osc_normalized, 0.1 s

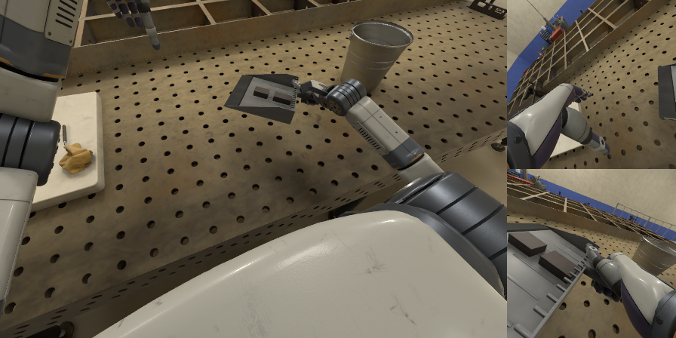R 552 -453 220, 40 16 -90, 81 -52 26, 0, tips 65 96 79, 19 29 74, 5 30 70, -9 28 64, -21 30 61. L 623 -56 503, 0 0 -100, -100 0 0, 96, tips 15 12 123, 21 -106 124, 4 -106 125, -13 -107 122, -28 -104 102. Base. Camera 113 -33 686, 48 -25 -84, -46 -89 0

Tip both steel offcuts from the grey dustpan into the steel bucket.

[0.000, 0.000, 0.000, 0.000, 0.000, 0.000, 1.00, 0.000, 0.000, 0.000, 0.000, 0.000, 0.000, 0.000, 0.000, 0.000, 0.000, 0.000, 0.000, 0.000, 0.000, 0.000, 0.000, 0.000, 0.000, 0.000, 0.000, 0.000, -1.00, 0.000, 0.000, 0.000, 0.000, 0.000, 0.000, 0.000, 0.000, 0.000, 0.000, 0.000, 0.000, 0.000, 0.000, 0.000, -0.026, -0.169, 0.029]
